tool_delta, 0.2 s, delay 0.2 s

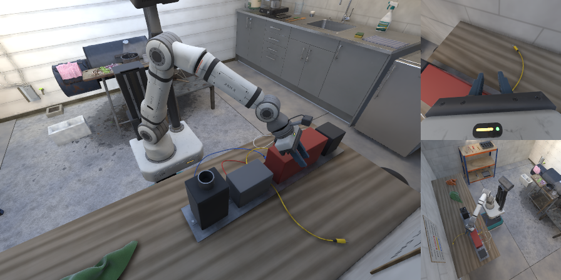R 297 517 432, 59 74 -32, -50 2 -87, 32. Base. Camera 1596, -3 69 72, 100 4 0

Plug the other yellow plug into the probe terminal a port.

R533564577513505483500
